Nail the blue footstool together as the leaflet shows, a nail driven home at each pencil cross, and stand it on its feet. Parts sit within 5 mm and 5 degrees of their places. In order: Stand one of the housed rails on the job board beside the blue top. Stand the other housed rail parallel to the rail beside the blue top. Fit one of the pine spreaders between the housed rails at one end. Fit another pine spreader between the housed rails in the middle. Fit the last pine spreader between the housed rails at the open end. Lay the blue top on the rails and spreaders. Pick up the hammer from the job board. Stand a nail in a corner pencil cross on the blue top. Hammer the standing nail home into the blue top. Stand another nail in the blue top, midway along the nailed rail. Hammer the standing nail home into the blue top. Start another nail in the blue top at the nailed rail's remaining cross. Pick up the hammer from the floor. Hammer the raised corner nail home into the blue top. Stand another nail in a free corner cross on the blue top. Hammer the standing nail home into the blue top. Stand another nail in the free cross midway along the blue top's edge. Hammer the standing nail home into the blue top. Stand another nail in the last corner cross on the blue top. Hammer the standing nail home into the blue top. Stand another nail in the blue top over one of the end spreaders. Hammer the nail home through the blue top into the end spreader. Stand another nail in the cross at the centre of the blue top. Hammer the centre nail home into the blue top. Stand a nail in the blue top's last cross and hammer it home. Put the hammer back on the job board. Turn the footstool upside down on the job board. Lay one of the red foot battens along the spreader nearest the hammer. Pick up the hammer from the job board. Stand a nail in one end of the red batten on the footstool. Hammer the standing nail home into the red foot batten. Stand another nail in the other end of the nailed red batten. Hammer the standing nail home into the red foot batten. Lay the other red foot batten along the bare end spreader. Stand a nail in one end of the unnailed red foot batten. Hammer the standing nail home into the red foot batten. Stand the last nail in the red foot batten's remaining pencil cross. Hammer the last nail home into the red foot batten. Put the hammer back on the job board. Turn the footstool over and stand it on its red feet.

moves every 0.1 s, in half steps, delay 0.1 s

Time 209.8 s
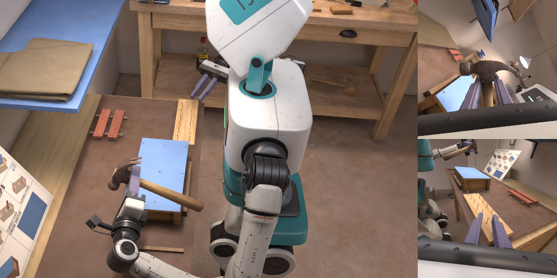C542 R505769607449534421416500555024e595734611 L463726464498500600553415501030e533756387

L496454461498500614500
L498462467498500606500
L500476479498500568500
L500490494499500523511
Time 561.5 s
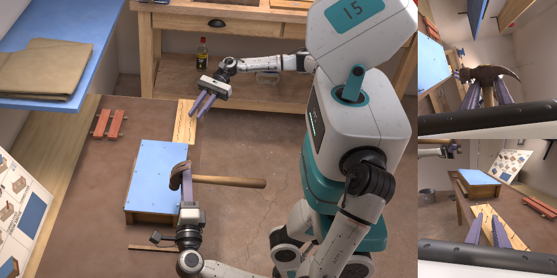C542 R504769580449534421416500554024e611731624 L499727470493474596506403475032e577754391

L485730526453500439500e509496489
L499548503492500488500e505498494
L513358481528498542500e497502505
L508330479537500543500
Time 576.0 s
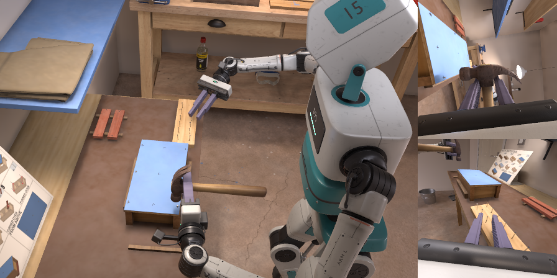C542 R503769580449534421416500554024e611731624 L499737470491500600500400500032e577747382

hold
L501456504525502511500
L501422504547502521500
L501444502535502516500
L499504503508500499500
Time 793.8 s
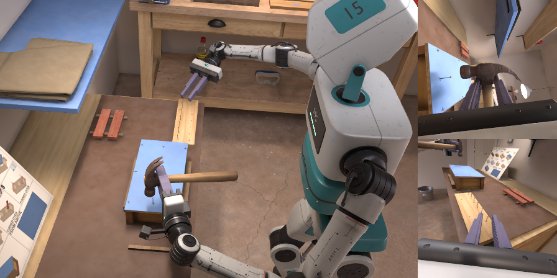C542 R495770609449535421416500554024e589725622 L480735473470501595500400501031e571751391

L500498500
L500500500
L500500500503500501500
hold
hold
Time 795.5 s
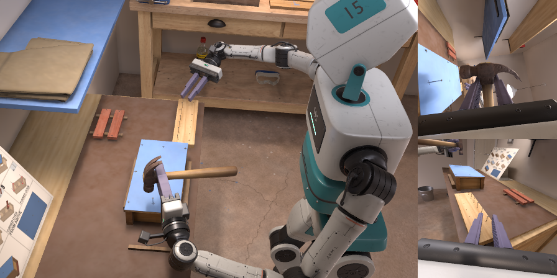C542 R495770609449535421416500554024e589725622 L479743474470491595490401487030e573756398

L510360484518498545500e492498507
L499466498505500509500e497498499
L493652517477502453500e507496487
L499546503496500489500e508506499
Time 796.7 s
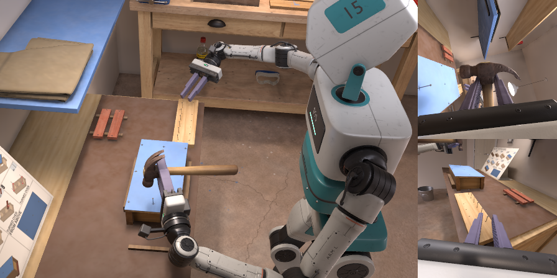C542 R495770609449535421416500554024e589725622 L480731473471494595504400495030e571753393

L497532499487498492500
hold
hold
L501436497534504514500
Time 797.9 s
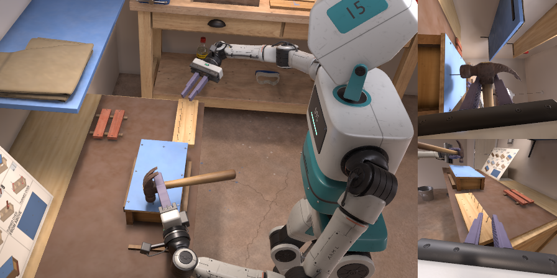C542 R495770609449535421416500554024e589725622 L479732472470476593500403475030e573758400

L490648516477502453500
L499540503496500489500
L512376486517498541500e493502511
L499474498504500507500e499500498
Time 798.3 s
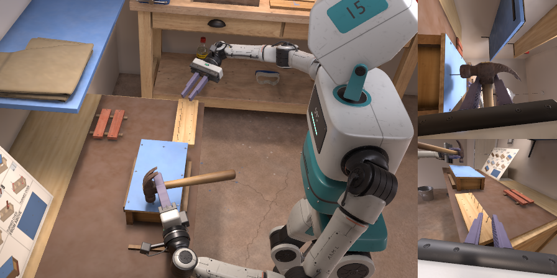C542 R495770609449535421416500554024e589725622 L479732472470477593499403475030e573758400

L491648518477502453500e505494484
L499540503499500490500e506504500
L510376484518498543500e493502513
L499474496504500507500
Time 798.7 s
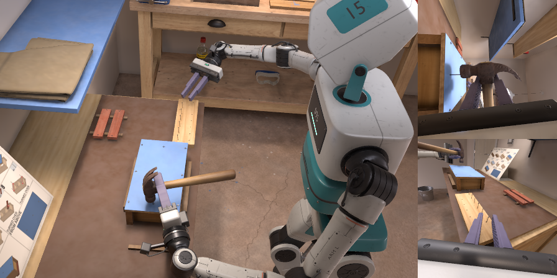C542 R495770609449535421416500554024e589725622 L479732472470476593499403475030e573758400

L493650517475500453500
L499542503496500489500
L510376484517498541500e490498507
L499474496504500507500
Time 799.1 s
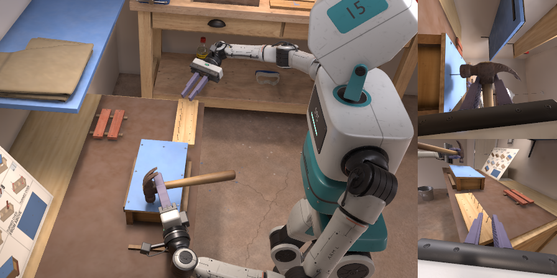C542 R495770609449535421416500554024e589725622 L479732472470476593499403475030e573758400

L493650517475500453500
L499542503496500489500
L510374486517498539500e490500509
L499474496504500507500e499498496
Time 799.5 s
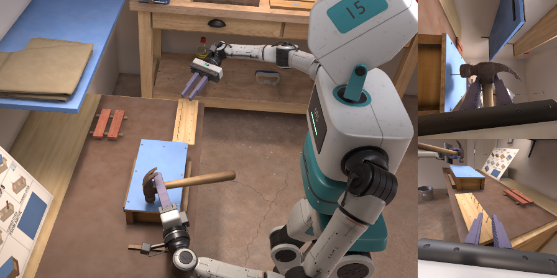C542 R495770609449535421416500554024e589725622 L478732472470477593499403475030e573758400

L493652517477502453500e506494486
L499544503496500489500e506504500
L512358484513498546500e490498507
L513390488492500540500e486478477
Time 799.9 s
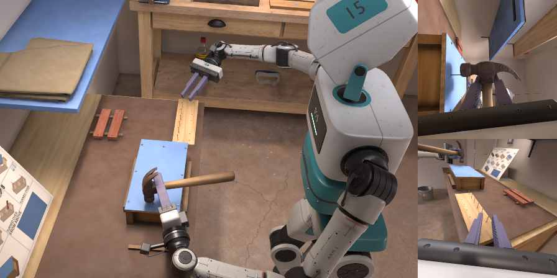C542 R495770609449535421416500554024e589725622 L478731472470477593500403476030e573758400

L511532503453500502500
L503578501460498487500
L497532499
L501502502496500499500
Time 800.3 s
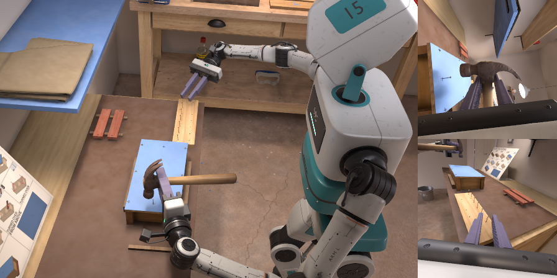C542 R495770609449535421416500554024e589725622 L480737472470499596500400499030e572752392

L503498501498500501500
L508492498499500509500
L539472496487500546500
L575448497473500586500
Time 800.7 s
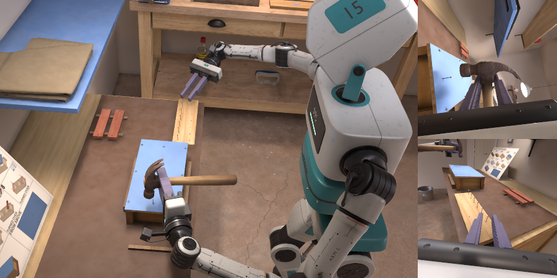C542 R495770609449535421416500554024e589725622 L483735472470500596515401504030e574752390

L577446497466500605500
L560458498467502607500
L544468499467502607500e526514502
L538472501471500600500e520514504
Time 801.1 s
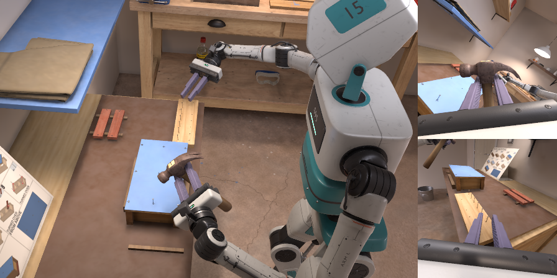C542 R495770609449535421416500554024e589725622 L497725472470501595580446526030e583755388

L523482501482500562500
L508494499494500521511
hold
hold
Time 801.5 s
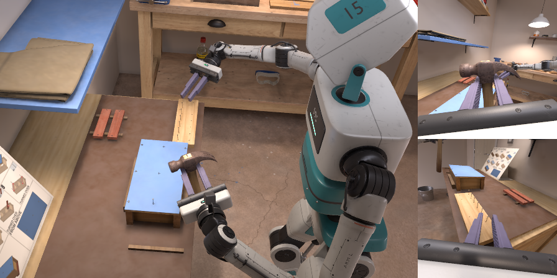C542 R495770609449535421416500554024e589725622 L500724472470501595592472529042e585757388

L500496500501500502500
L501498502501500502460
L500498500502500499460
L500498500502500499460
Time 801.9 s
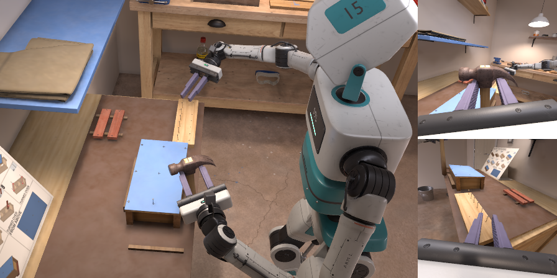C542 R495770609449535421416500554024e589725622 L500724472470500595592473529041e585757389

hold
L503496501500500500466
hold
L498500501502502493500
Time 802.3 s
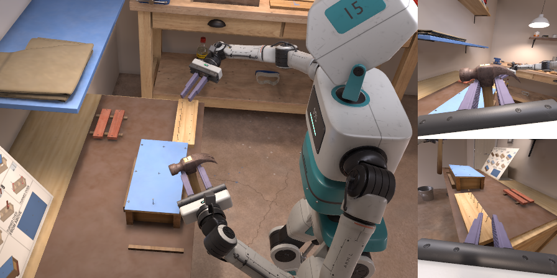C542 R495770609449535421416500554024e589725622 L500724472470500595592473529033e585757389

L484510501515502455500
L467520502527500414500
L456526501532500395500
L450532501533500393500
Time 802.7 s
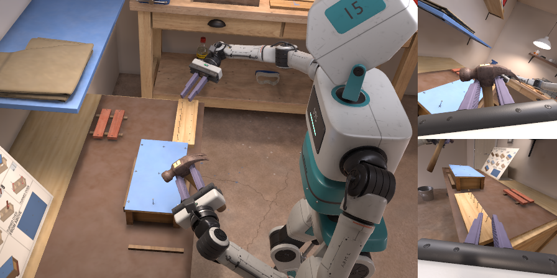C542 R495770609449535421416500554024e589725622 L494728472471500596563425519033e581755388

L434544502533500393500
L422552504531498400500
L446534502518498438500e464486513
L484510501
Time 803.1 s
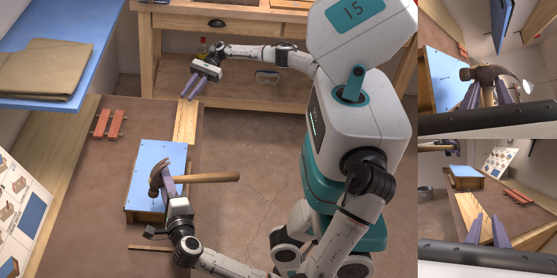C542 R495770609449535421416500554024e589725622 L480737473471500596501400500033e572752392

hold
L504498501500500500500
L500498500
hold
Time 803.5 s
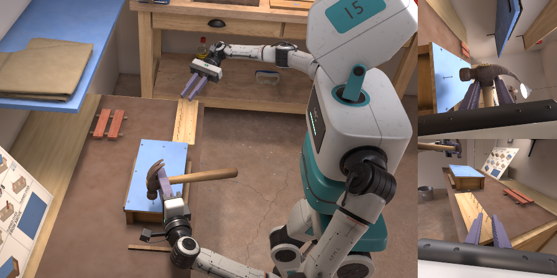C542 R495770609449535421416500554024e589725622 L480738473470500596500400500033e572752391

hold
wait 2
L502494499
hold
L500496500
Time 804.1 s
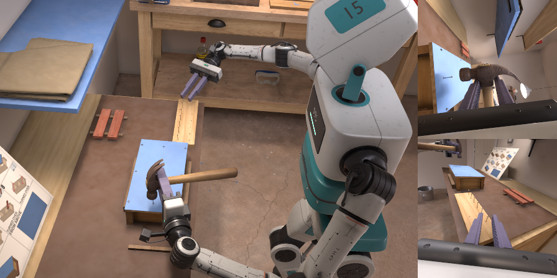C542 R495770609449535421416500554024e589725622 L480737473470500596500400500033e572751391

hold
hold
L499432496533502519500
L497380490561504535500
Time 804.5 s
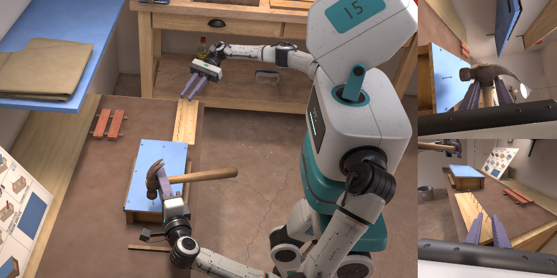C542 R495770609449535421416500554024e589725622 L480732472472490595505401491033e571754395

L497410490546502525500
L496490499513500502500
L486640515482498457500e520506483
L483732524467500431500e522502476
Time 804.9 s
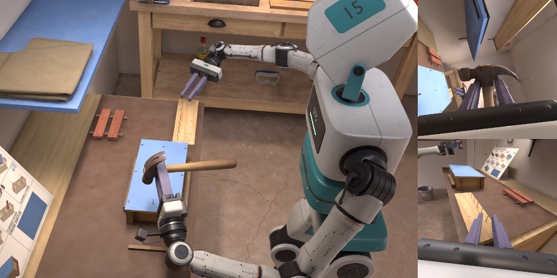C542 R495770609449535421416500554024e589725622 L478733473471478593503403478033e571757400

L499550503495500485500e507502496
L512374486515498541500e491500511
L500472500505500509500e499502503
L491650518477502453500e507496487
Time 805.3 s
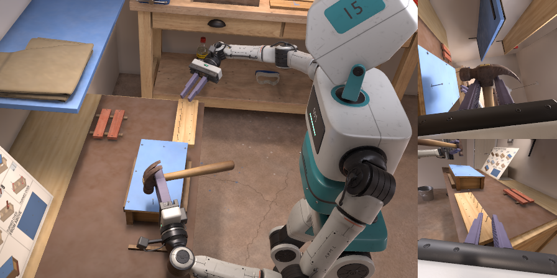C542 R495770609449535421416500554024e589725622 L478734473471479593502402479032e571757400

L499542503498500488500e506504500
L510374486517498541500e492500509
L499474498504500507500
L492650515475500453500
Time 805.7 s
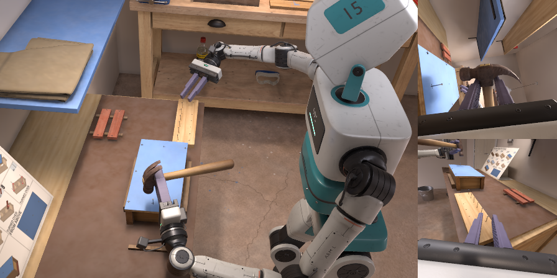C542 R495770609449535421416500554024e589725622 L478734473471479593501402479032e571757400

L500542500497498490500
L510372484517498541500e490500509
L497472499504500507500e497498497
L491652518477502453500e504494486
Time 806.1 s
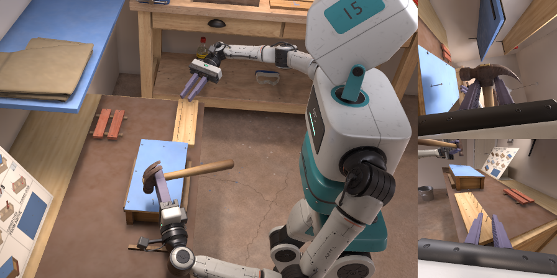C542 R495770609449535421416500554024e589725622 L478734473470480593501402479032e571757400

L501544502497500490500e507504502
L512374484515498541500e492500509
L499474498504500507500e499500498
L491652518477502453500
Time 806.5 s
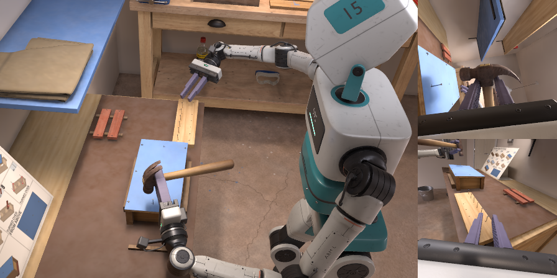C542 R495770609449535421416500554024e589725622 L478734473471479593502402479032e571757400

L499544503496500489500
L510374484515498539500
L499474496504500507500e501500497
L493652517477500453500e507494483
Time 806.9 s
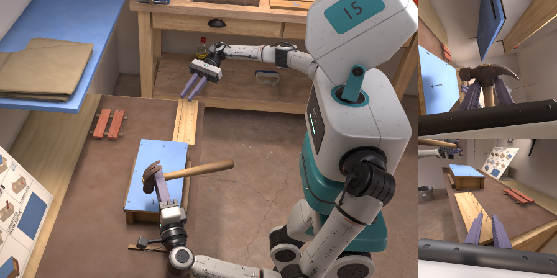C542 R495770609449535421416500554024e589725622 L478734473471480593501402479032e571757400

L501544502496498489500e510504497
L512372484517498541500e492500509
L499474496504500507500e497500499
L491654518477502453500e505496488
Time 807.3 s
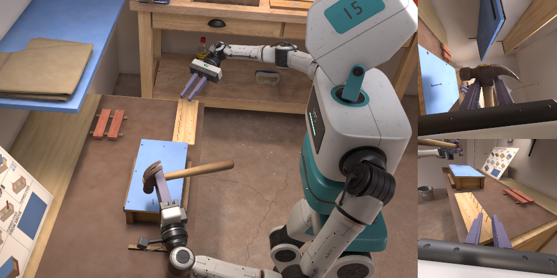C542 R495770609449535421416500554024e589725622 L478734473470479593501402479032e572757399

L499546503496500489500e506504500
L510374486515498541500e492500509
L499474498502500508500
L493652517477502453500
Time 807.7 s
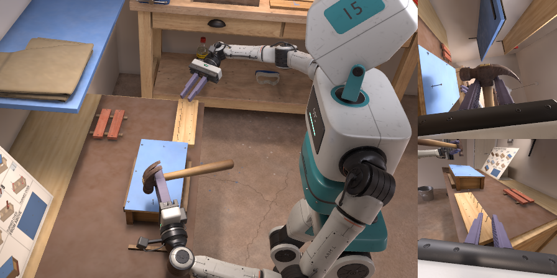C542 R495770609449535421416500554024e589725622 L478735473471480593501402479032e571757400

L500544500498500488500e508504499
L510374484515498539500e493496504
L497474497502500508500e499498498
L491652518477500453500e507496487
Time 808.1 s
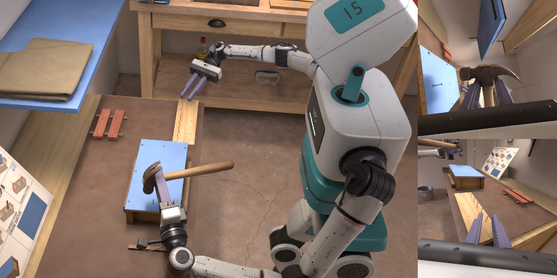C542 R495770609449535421416500554024e589725622 L478735473471480594501402479032e571757400

L501544502498498488500e508506499
L514358483515498546500e491496505
L515386489492502534500
L516524505453502492500
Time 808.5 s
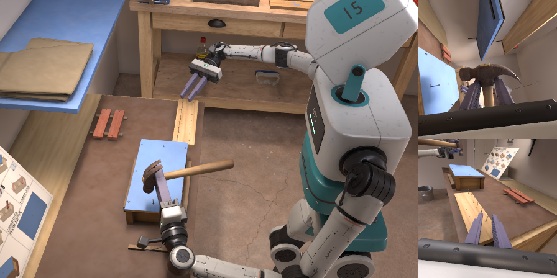C542 R495770609449535421416500554024e589725622 L479728472472481594509402482032e571755397

L507572502460498481500
L499530498
hold
hold
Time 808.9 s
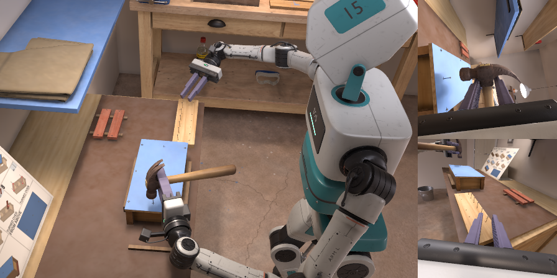C542 R495770609449535421416500554024e589725622 L480737473471500596500400500032e572751391

L499442496526500515500
L498396492549502529500
L500424494536502520500
L498498501510500499500
